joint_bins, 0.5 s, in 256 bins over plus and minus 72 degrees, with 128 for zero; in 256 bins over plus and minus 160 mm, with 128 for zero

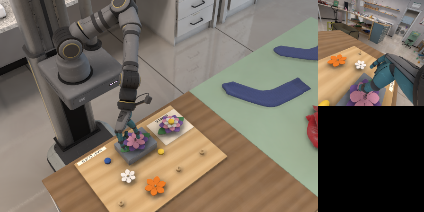R joints -75 63 -81 121 -128 -25 -116, 515 -33 99, 47 6 -88, 16 -99 1, 36, tips 13 5 105, 13 71 106, 5 37 63. Torso joints 540. Base. Camera 1142 -400 1083, -53 42 -74, 63 78 -1

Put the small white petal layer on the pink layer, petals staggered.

148 164 123 94 123 89 190 101 128 129 128 128 127 128 128 128 127 128 128 128 128
